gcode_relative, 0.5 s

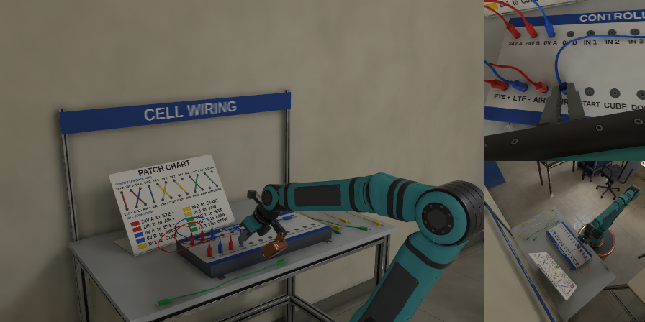R 475 42 78, 63 14 -76, 23 -97 0, 11. Camera -681 878 694, 79 -57 -24, -59 -81 -2

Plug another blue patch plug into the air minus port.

G91 G1 X-0.5 Y0.0 Z-10.0 A0.0 B0.0 C0.0 S0.0
